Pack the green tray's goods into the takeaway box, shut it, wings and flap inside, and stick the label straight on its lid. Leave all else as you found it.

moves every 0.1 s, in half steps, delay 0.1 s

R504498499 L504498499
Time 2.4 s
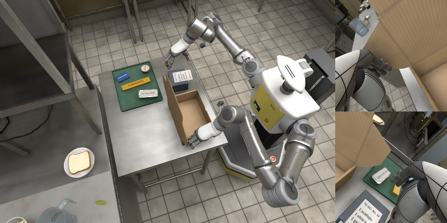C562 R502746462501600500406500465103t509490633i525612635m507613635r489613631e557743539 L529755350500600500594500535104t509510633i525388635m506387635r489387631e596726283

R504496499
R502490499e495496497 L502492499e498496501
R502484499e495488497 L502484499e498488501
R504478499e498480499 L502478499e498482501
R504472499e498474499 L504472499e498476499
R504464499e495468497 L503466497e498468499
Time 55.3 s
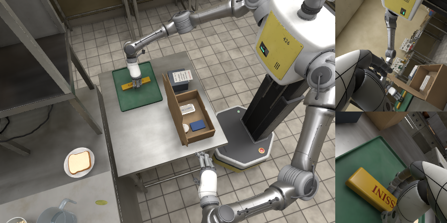C562 R435791461480598493536500407034t514524634i525574635m507575635r488575631e512709503 L521727307468574560477555420093t510503634i525394635m506394635r489394631e607709290

R507468504t501520495e498488523
R512452505t501520495e500480537
R519438501t501520495
R540426501498502501500t501520495
R561422504495504504500t501520495
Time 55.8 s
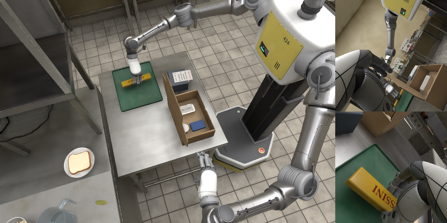C562 R437780462480598494535501406034t514524634i525574635m507575635r488575632e514706514 L521727307469574560477555420093t510503634i525394635m506394635r489394631e607709290

R583428508492508508500t501520495
R602438509490512509500t501520495
R622454512488520508500t501520495
R632468511485528506500t501520495e591472612
R621482508487534504500t501520495e585478588
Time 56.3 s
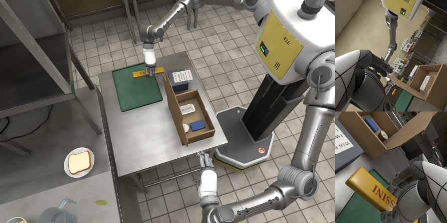C562 R462765463472596490523497403034t514524634i525574635m507575635r488575632e531701544 L521727308469574560477555420093t510503634i525394635m506394635r489394631e607709290

R600490501489536499500t501520495e572498559
R581498492491538496500t501520495m499494499
R570502485493540496500t501520495
R568502477495548495500t501520495
R570502468496554495500t501520495
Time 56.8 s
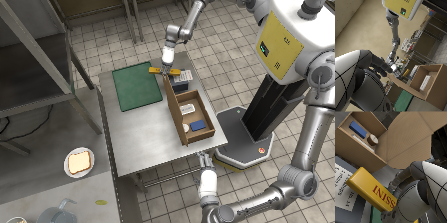C562 R485763462471595494489490401034t514524634i525574635m506575635r488575632e551703560 L521727307469574560477555420093t510503634i525394635m506394635r489394631e606709290

R570502452498562492500t501520495
R565502436500570492500t501520495
R557502420502572491500t501520495
R548500406502570493500t501520495e523640323
R543500386504570493500t501520495
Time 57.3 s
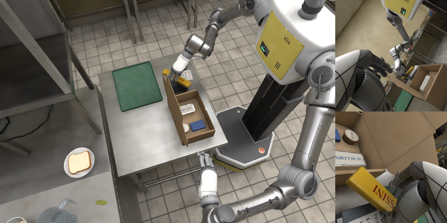C562 R501764447479597507436492424034t514524634i525574635m506575636r488574632e567738541 L521727308468574560477555420093t510503634i525394635m506394635r489394631e606709290

R541500370504568491500t500520495
R539498363506564492500t500520495
R532498362506558492500t500520495
R527502368505544495500t500520495e489502320
R523508375503528497500t500520495e491490357
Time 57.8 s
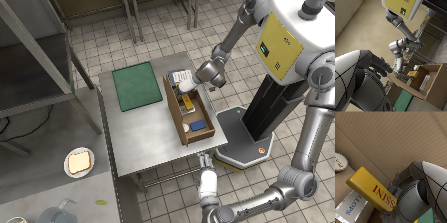C562 R510764414493598518405499470034t514524634i525574635m506575636r488574632e568758488 L521727307468574560477555420093t510503634i525394635m506394635r489394631e606709290

R518514408502512499500t500520495e497488407
R511516441t500520495m500494498e500492448
R505512474t500520495
Rt500520495
Rt500520495
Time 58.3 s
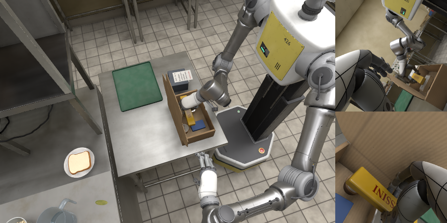C562 R513767396496598520403500478034t514524634i525574635m506575635r488574632e567756466 L521727307468574560477555420093t510503634i525394635m506394635r489394631e607709290

Rt500520495
Rt500520495
Rt500520495
Rt500520495
R499498504t500520495
Rt500520495
Rt499520495
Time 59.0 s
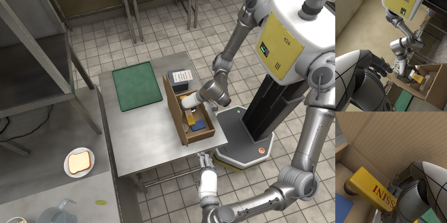C562 R513767396495598520403500477034t514524634i525574635m506575635r488574632e567756466 L521727307468574560477555420093t510503634i525394635m506394635r489394631e606709290

Rt499520495
Rt499520495
R501518504t499520495
R501550504500498500500t499520495
R502568506t499520495
R503558503501498502500t499520495i499490498
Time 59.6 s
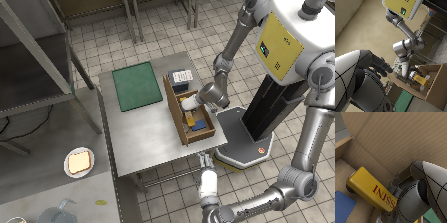C562 R513774397496598520403501477034t514524634i525574635m506575635r488574632e569757468 L521727307468574560477555420093t510503634i525394635m506394635r489394631e606709290

R503542503t499510498i500495499m500497499r500498499
R502526501t500499500i500499500m500499500r500499500
R501514502i500501500m500501500r500501500
hold
Rt500501500i500501500m500502500r500502500
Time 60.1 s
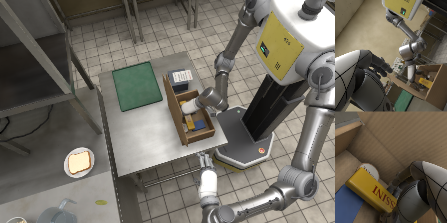C562 R513783397495598521403500476038t514521634i525576635m506576636r488575632e571758471 L521727307468574560477555420093t510503634i525394635m506394635r489394631e606709290

Rt500500499i500501500r500502500
Rt499496500i500505500m500505500r500505500
R503492503i500505500m500505500r500506500
R503482503498498499500t500498500e489496499
R501464504e484494494
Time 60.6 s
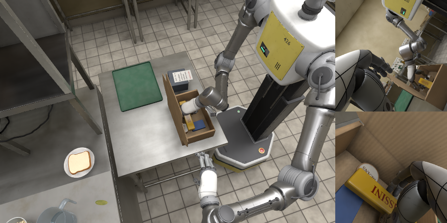C562 R513782397495598521403500476045t513519634i525580635m506581636r488581632e571758471 L521727307468574560477555420093t510503634i525394635m506394635r489394631e606709290

R501442504t500501500e481492484
R502428520t500498500i500503500m500503500r500503500
R499430554t499495500i500507500m500506500r500506500
R495444595t499492500i500509500m500509500r500509500
R490466627499496498500t498490500i500510500m500510500r500510500e501506591
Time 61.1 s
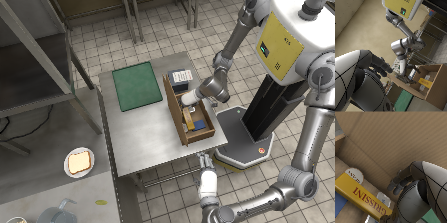C562 R513769401495598519403500475052t513517634i525585635m506585636r488586632e568757472 L521727307468574560477555420093t510503634i525394635m506394635r489394631e606709290

R486486643499492498500t498489500i500510500m500510500r501510500e506502617
R480496643499486496500t498489500i500511500m500510500r501510500e511496628
R476498636499484496500t498490500i500510500m500510500r500510500e513486629
R470496625497482497500e510476626
R458488618495478495500
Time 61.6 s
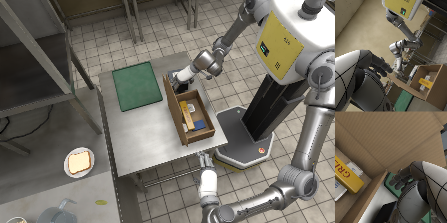C562 R508764438496598517406502465089t510498634i525604636m507603636r489604632e572757502 L521727307468574560477555420093t510503634i525394635m506394635r489394631e606709290

R439474608491470496500
R418456587485462498500
R404438550481454499500
R401424509478450502500
R404418477474448505500
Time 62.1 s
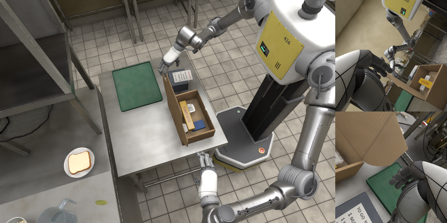C562 R489754458495600504423499436091t510497634i525605636m506605636r488605632e565744530 L521727308468574560477555420093t510503634i525394635m506394635r489394631e606709290

R413420456471444508500
R423426447470442512500e416450488
R434434442469438515500e422458474
R445442438467434515500e425464461
R459452441467436517500e431470453
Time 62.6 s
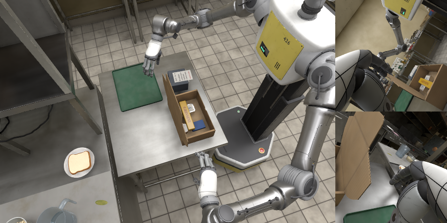C562 R468736445492597476467475409091t510497634i525605636m507605636r488605632e543729532 L521727307468574560477555420093t510503634i525394635m506394635r489394631e607709290

R475464447469438517500e442480448
R489474453472440518500
R498482457474438518500
R504488462474436518500
R509492464474434520500
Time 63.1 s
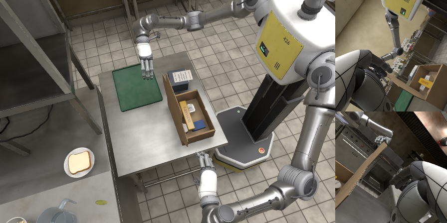C562 R463728432497588452518453414091t510497634i525605636m507605636r488605632e528723520 L521727307468574560477555420093t510503634i525394635m506394635r489394631e607709290

R510494470474436520500
R508494477476434519500
R504490484482442517500
R496484495489460511500e453444451
R494486502496478507500e464450477
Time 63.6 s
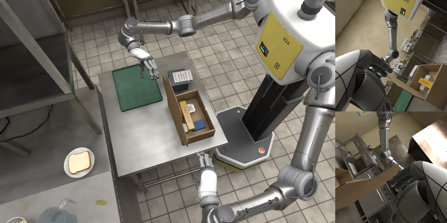C562 R465725425514575436567445451091t510497634i525605636m507605636r488605632e516716502 L521727307468574560477555420093t510503634i525394635m506394635r489394631e607709290

R496492507499490502500
hold
hold
hold
R504498499
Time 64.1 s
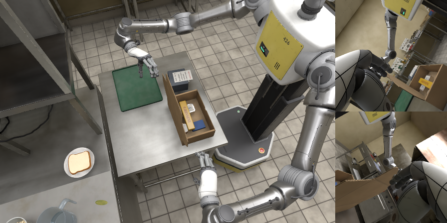C562 R464724425519574435574446460091t510497634i525605636m507605636r488605632e512710500 L521727307468574560477555420093t510503634i525394635m506394635r489394631e607709290

B500500499
B494499490
B485497474
B475495457
B470494449
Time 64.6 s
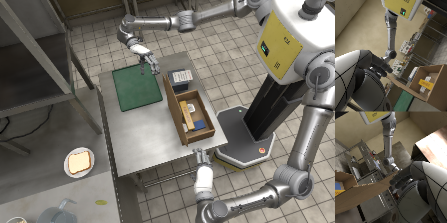C562 R467724434516574435571446456091t510497634i525605636m506605636r488605632e516710506 L518728314472573562474556421093t510503634i525394635m506394635r489394631e605709292

B470493450
B478495463
B490498482
R492504488502500499500
hold
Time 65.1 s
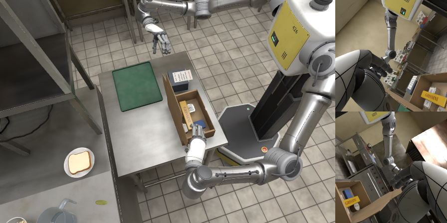C562 R479723463507574433566446448091t510497634i525605636m507605636r488605632e538710527 L515726337479574564464555425093t510503634i525394635m506394635r489394631e595709304

R499500496
hold
hold
hold
hold
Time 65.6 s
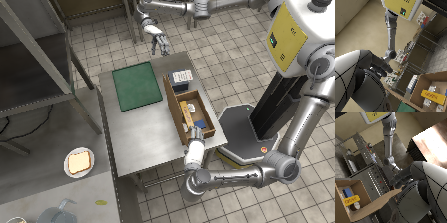C562 R478723462507574433566446447091t510497634i525605636m507605636r488605632e538710528 L514727336479574564464555425093t510503634i525394635m506394635r489394631e596709304

hold
hold
hold
R510500483500496500500 L505496509
R516506460500492500500 L502498516
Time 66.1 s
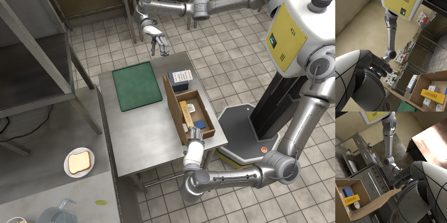C562 R478724461507574433565446447091t510497634i525605636m507605636r488605632e538710527 L514727336479574564464555425093t510503634i525394635m506394635r489394631e595709304

R519512433500488500500 L500502523
R521514417500486500500 L499504525499500502500
R523516411498484501500 L497504528
R526518414498484501500 L498506530
R522524430500490500500 L497516534
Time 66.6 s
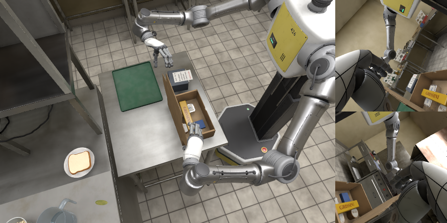C562 R483728442516574434571445456091t510497634i525605636m507605636r488605632e535711516 L513728342478574564463554424093t510503634i525394635m506394635r489394631e596711305

R519532449500496500500 L494526537
R516538460 L490536540
R514538467499502498500 L490536540502498499500
R512528476501512489500 L494528531506488490500
R510516485502522477500 L500516523513476478500
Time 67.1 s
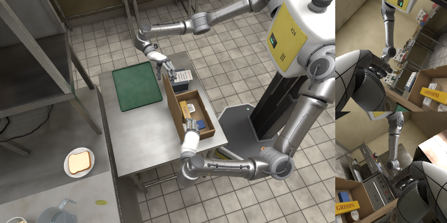C562 R487737429519573435571444458091t510497634i525605636m507605636r488605632e535715505 L510737351478573564465556425093t510503634i525394635m506394635r489394631e594716309

R515504496502534464500e528536527 L509504516519466470500
R521500502503540458500 L516498514521460465500
R528500505500542456500 L523498516523458464500e572528488
R532502503496544457500t500503500i500498500 L526502520528458465500
R533504499488544458500t500508501i500495501m500498500 L525504522534458472500r499501500
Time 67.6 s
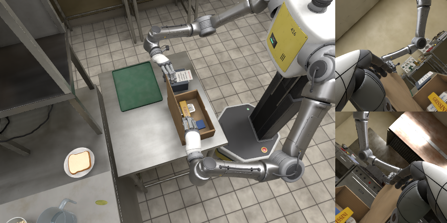C562 R491738427521569430533428439092t510497634i525605636m507605636r489606631e545726513 L513738355478569569507572431093t510504634i525394635m506394635r489393631e607723308

R531508493480544460500t500513501i500493501m500496500 L522506527540456479500t500499500
R530508488471542464500t500509501i500496501 L519508530544456488500
R527508486465542470500t499503500i500501500m500499500 L515508531545456496500
R526510482460540476500t499499500m500502500 L509510531544458502500t500499500r499501501
R520510482462538482500t499496499i500503499 L506508529541464507500t500499500e554570582
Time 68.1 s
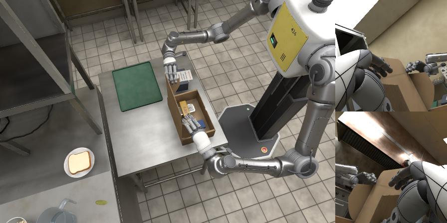C562 R497739424512550414491414449078t511506635i525599637m507601636r489606632e567745518 L516739361461549578535586463093t510503634i525394635m506394635r489394631e629737315

R513508486470528490500t499496499i500503499 L502506522531474508500
R506504492482514497500t499496499 L499504511516486506500
R498498509498500501500i500502500m500501500 L501498496502498501500
R492492523509490504500t499498500 L506492478491508496500r500500499
R487486541518482505500 L512486459481518493500
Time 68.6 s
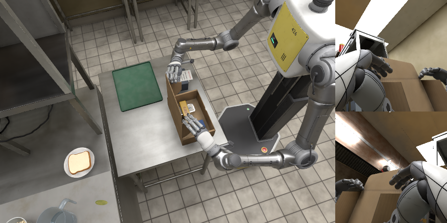C562 R499739422500533405477408468087t510500634i525604636m507604636r488606632e582754511 L516739364446532578537592487092t510503634i525394635m506394635r488395632e637747327

R480482549522478506500t500497500i500501500m500501500 L511482451477522492500
R472476541518484505500t500497500 L501476452482518495500r500499500
R466472528511492501500e444460522 L487472460491510496500
R463472515503496489500t500500499 L477472469505504488500
R462472506498500471500t500501500 L473472476516500477500e468472476
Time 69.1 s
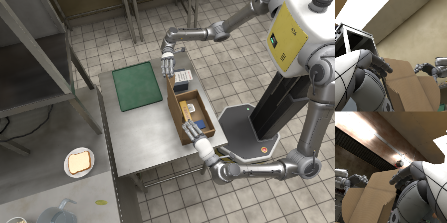C562 R492735431510545412484413453092t510496634i525605636m507605636r488606632e568744520 L516735352459545579539587470092t510503634i525394635m506394635r488394631e631737314

R468476497497502445500 L472476487533498455500e475472476
R476482490496502424500 L474482495546498441500e483472476
R490488486499496430500 L483490507542502443500
R504498484501490446500 L493496519529508455500
R516502481504490463500 L499500527516510467500
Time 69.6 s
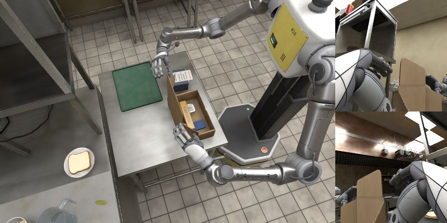C562 R487730429533533412444431453092t510497634i525605636m507605636r488606632e561739522 L510730351477533592572569493092t510503634i525394635m506394635r488394631e625729308

R523504479508494475500 L505506534508508475500
R527504478511500487500 L510504537501502483500t500501500
R529504477509504495500 L511502539497496490500
R528502475499502504500t500501500 L509502539499498502500
R525502477488498510500 L506502536502500514500
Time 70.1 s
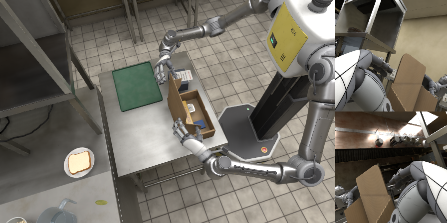C562 R492732423541533415435444448092t510496634i525605636m507605636r488606632e561738524 L512731359486532594583556494093t510504633i525394635m506394635r488394631e625726305

R519502480486498510500 L504502530505502517500t500499500
R513502486490498507500 L502502520504502513500
R509500493t500501500 L502500514t500499501
Rt500501500 Lt500499501
hold
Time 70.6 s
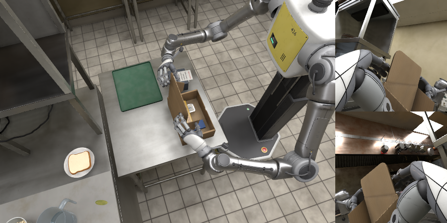C562 R496732419540528413440436451091t510497634i525605636m507605636r488606632e564742519 L512732364484528595577564494093t510504634i525394635m506394635r488394631e625732310

hold
R514502504497500511500 L514502506494500510500t500499500e503504503
R527506507496500524500 L526506511489500522500e515512508
R542512509495500535500 L540510518484500531500t500499500e524522518
R549514513497500542500 L547514520481500536500
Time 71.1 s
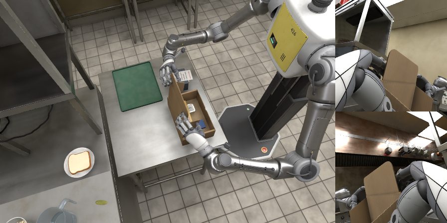C562 R499733419537531413447430452091t510497634i525605636m507605636r488606632e566743519 L515733365481531593570571490092t510503634i525394635m506394635r488394631e627733310

R552518515496502545500 L548518524479498537500i500501500r500501500
R549522513497504542500 L546522523477496537500t500495501i500504501m500502500r500505500
R549528511497506542500e545522506 L545526521477494536500t500490501i500506501m500503500
R546530510499506542500 L545530521479494535500t500489501i500507501m500504500r500504500
R546534510499506542500 L543534521477494536500t500491501
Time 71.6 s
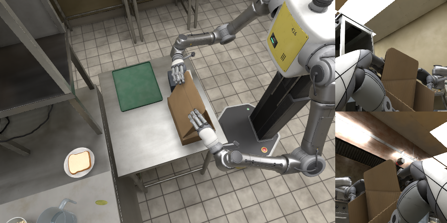C562 R510739422520541411476414455092t510497634i525606636m507605636r488606632e578750520 L527739369466541585545586476087t510499635i524396636m506397635r488399631e638740317

R544536510499508542500 L541536520474492534500t499497500i500504500r500503500
R540538510501510541500 L536538517474490532500t499499500e542520530
R536536509501510539500 L533538516478490531500t499501499i501501500e540518530
R531536508500508535500t500501501 L529536515479492529500t499501499r500501500e535520536
R527534507501508533500 L527534513480492526500t499501499r500501500e532520539
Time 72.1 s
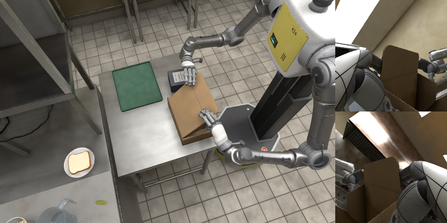C562 R519749425496545411505411455092t510496633i525605636m507605636r488606632e592755521 L535749373447545572522589461083t511498634i524399636m506399635r488402631e650746325

R522528504501508527500 L520528511484492523500t499501500e525516530
R516520504499506519500t500502500i500499499 L515520508488494516500i500499500e517510522
R509510502 L508510506494498508500e505506511
Rt500503500 Lt500499500m500499500
R502500499
